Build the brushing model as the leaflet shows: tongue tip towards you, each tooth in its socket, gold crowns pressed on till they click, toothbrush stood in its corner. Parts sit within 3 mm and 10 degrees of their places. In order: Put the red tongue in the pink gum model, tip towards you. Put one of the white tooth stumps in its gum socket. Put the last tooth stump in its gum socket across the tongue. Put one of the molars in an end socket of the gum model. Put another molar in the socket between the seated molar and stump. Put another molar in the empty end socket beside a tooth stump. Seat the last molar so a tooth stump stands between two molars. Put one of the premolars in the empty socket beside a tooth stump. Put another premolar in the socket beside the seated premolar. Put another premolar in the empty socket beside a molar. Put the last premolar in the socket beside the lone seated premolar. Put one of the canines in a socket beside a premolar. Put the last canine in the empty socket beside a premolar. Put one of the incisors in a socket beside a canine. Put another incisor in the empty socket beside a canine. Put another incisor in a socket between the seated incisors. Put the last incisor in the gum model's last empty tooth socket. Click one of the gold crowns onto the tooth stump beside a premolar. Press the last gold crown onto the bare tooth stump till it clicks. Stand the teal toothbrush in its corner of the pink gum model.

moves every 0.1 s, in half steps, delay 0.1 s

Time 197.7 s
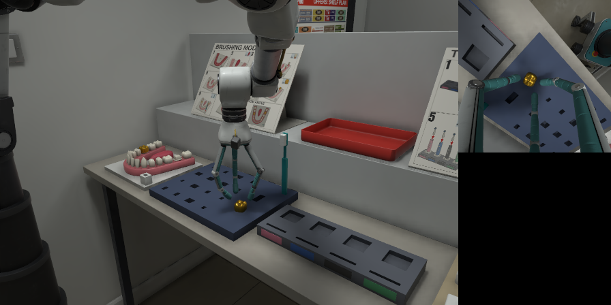C520 R502603449500600500413500549041t500459700i517510700m483510699e509478376

hold
R497506500
R496514498500498500500
R496526498
R497530500499496498500
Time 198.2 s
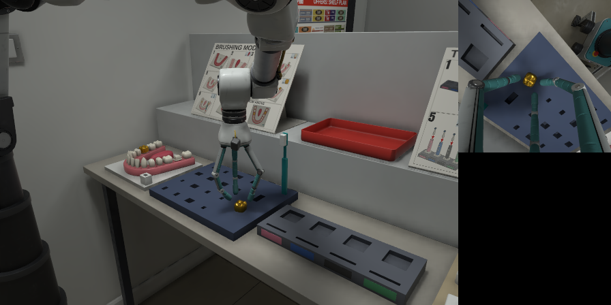C520 R501604449500600500413500548041t500459700i517510700m483510699e509479377

R497530500
R497522500
hold
R499504498
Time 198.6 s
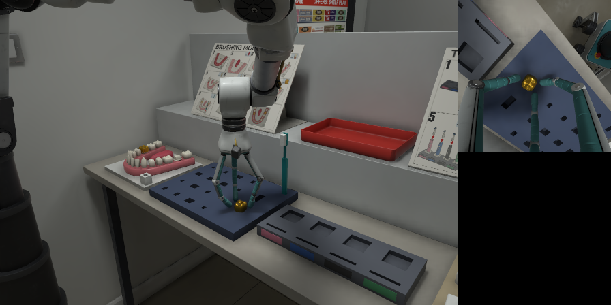C520 R501609449500600500412500547041t500459700i517510700m483510699e510482378

hold
hold
hold
Rt500509500i494497500m505497501
Ri495497501
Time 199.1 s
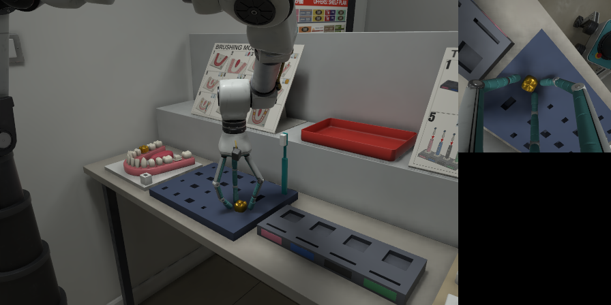C520 R502610449500600500412501547041t500459700i517510700m483510699e510483379

Rt500509500i494497501m505497501
Rt500507500i493496500m507496500
Rt500509499i492495499m507495499
Rt500511499i492494498m508494498
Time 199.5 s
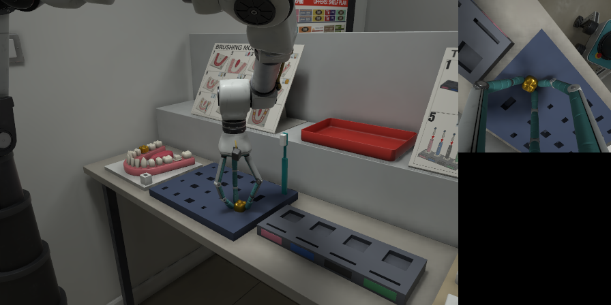C520 R502610449500600500412501547027t500468700i512507701m488507701e510483379

Rt500512498
Rt500513497
Rt500513497i494494498m506494498
Rt500513497
hold
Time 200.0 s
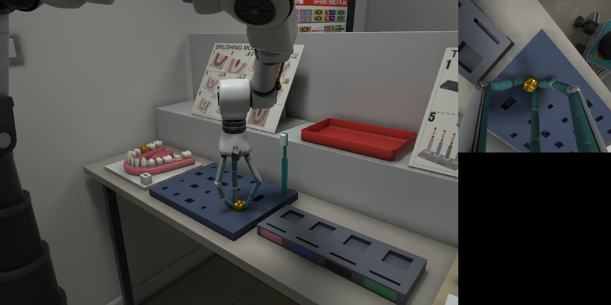C520 R502610449500600500412501547025t500471700i511508702m489508702e510483379

R496498498
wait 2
R497484500500496500500
R497470500500486500500
R497454500500468500500
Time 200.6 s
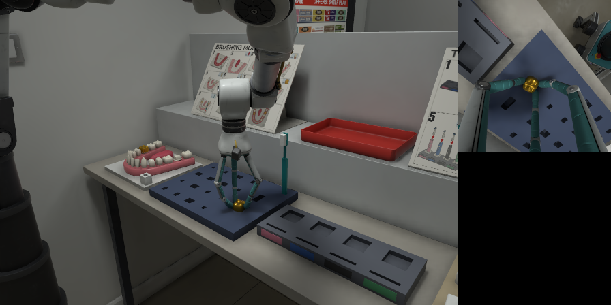C520 R502609449500600500411500546025t500471700i511509702m489509702e510482378

R496444501500450500500
R494432505500438500500
R489426513500432500500
R473434534500430500500
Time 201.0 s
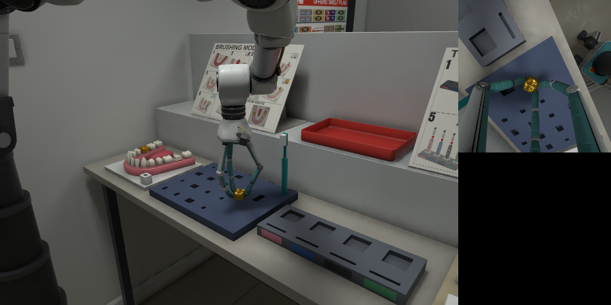C520 R501600449500600500402500519025t500471700i511509702m489509702e509477376

R458448558500428500500
R446468582498428501500
R439484593498430501500
R436494599500430500500e506580572
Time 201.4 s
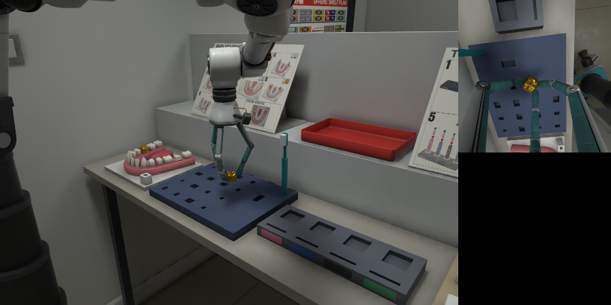C520 R495592459500600500402500478025t500471700i511509702m489509702e510480379

R436496599500430500500e502576580
R434496600502430499500e497570588
R433498598500430500500
R433498598502430499500
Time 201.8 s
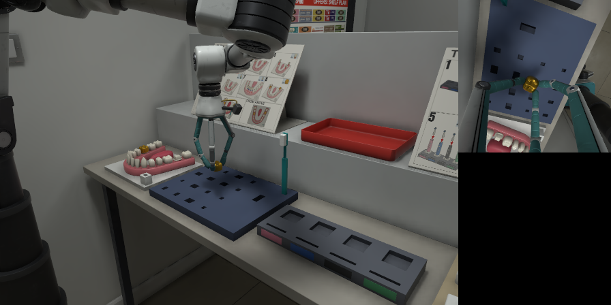C520 R484592475500600500419500441025t500471700i511509702m489509702e510494392

R433498598502430499500
R434498597502430499500
R433496598500430500500
R434496600500430500500
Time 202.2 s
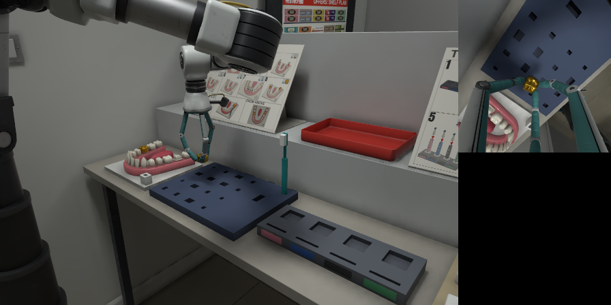C520 R474592492500600500449500414025t500471700i511509702m489509702e507504409

R434496600502430499500
R436498596502430499500
R440496591502430499500
R442498584502430499500
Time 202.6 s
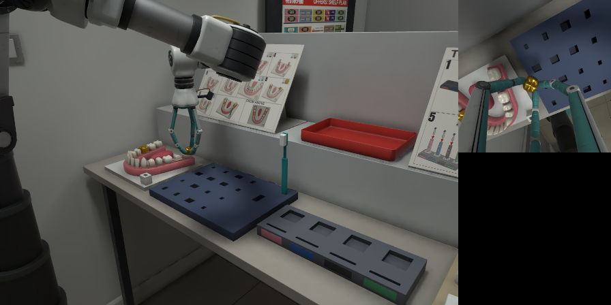C520 R463592509500600500488500401025t500471700i511509702m489509702e502511427

R448498578502430499500
R452506567502430499500
R460514557500430500500
R470524544500434500500
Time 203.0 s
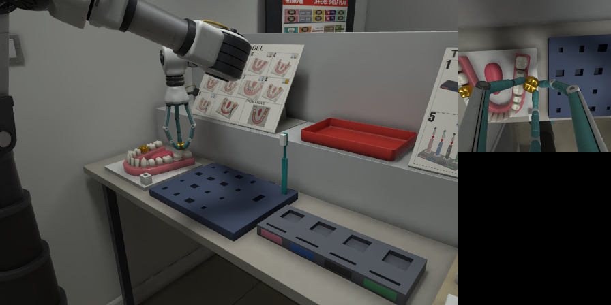C520 R455593521500600500528500404025t500471700i511509702m489509702e495513441

R478534531500444500500
R487534517502462499500
R492530506
R496518501
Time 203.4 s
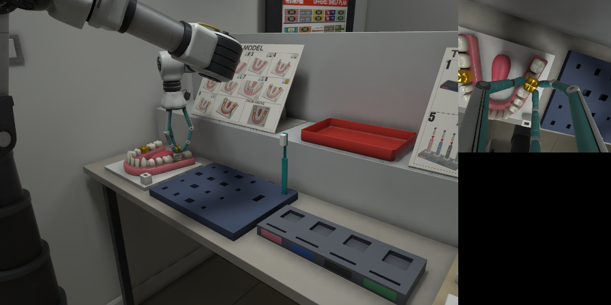C520 R451598527501600500555499416025t500471700i511509702m489509702e491514448

hold
R497502500
hold
hold
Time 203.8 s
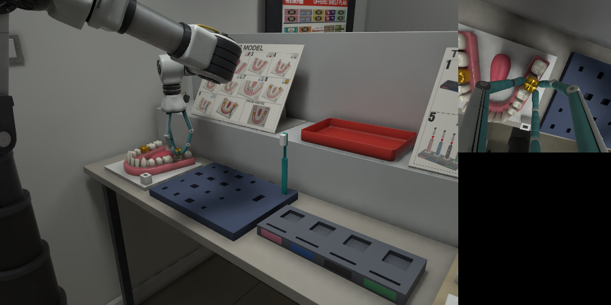C520 R451600527501600500556500417025t500471700i511509702m489509702e490515448

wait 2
R496502498
R496504498
R496508498498498501500
R499510498
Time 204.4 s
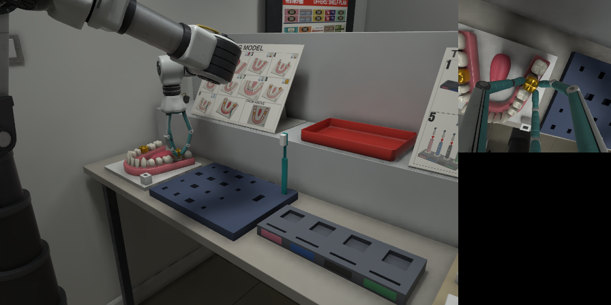C520 R451601527501600500556500417025t500471700i511509702m489509702e490515448

R499512498
R499512498
R497510500
R497510500
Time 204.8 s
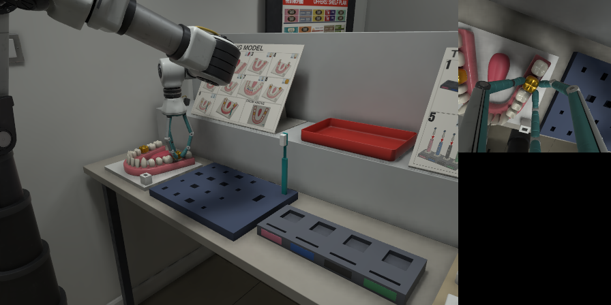C520 R451603527500600499557499418025t500471700i511509702m489509702e490516448

R497508500
R496508498
R498508497
R498510497
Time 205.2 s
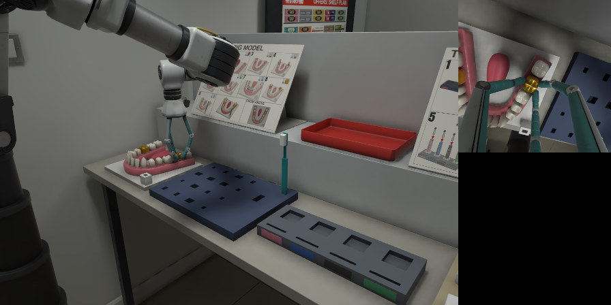C520 R451604527500600500557500418024t500472700i510509702m489509702e489517448

R499510498
R499512498500500500500
hold
R498508497
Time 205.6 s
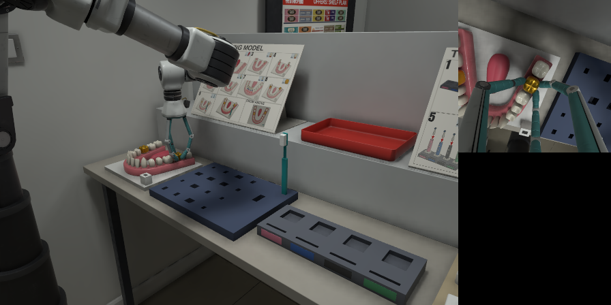C520 R451605527500600500557500418024t500472699i510509702m490509702e489517448

R498502497
R498498497
hold
hold
Rt500496500i500498499m500498499
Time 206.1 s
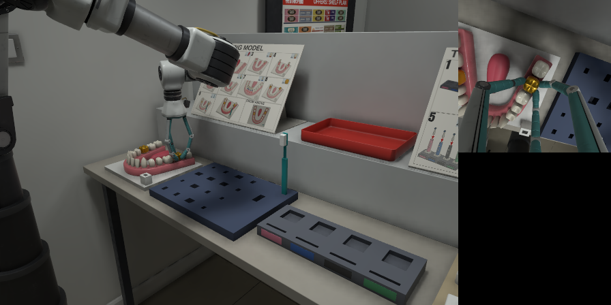C520 R451605527499600500557500418024t500472699i510509702m490509702e489517448

Rt500491500i506503499m494503499
Rt500491501i504503499m495503499
Rt500490500i505504499m495504499
Ri507503500m493503500
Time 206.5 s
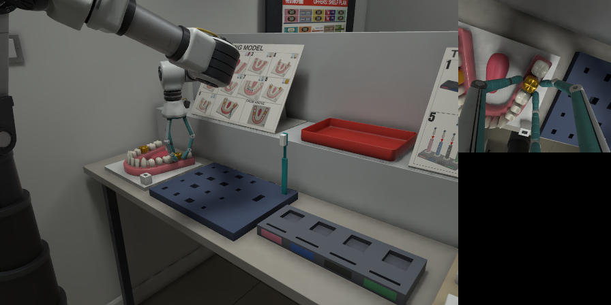C520 R451605527500600500557500418036t500463700i514511701m485511701e489517448

Rt500497499i506501499m494501499
Rt500501500
Ri502499499
hold
hold
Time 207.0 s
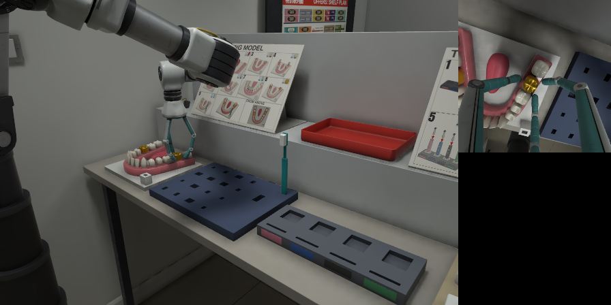C520 R451605527500600500557500418046t500460700i521512700m479513700e489517448

R499484498
R499468498500502500500
R502444496502510499500
R509430489502520499500
R534436465502536499500
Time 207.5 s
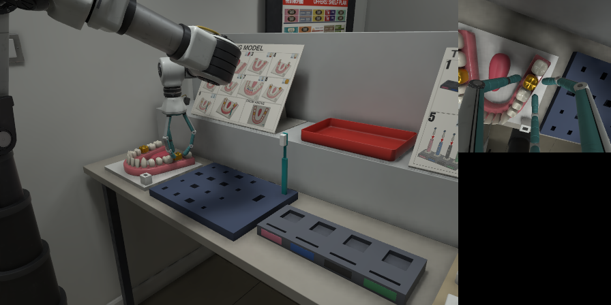C520 R451601527500600500556500417046t500460700i521512700m479513700e490515448

R562452443502550499500
R590474417502560499500
R606490404502566499500
R612500396502566499500
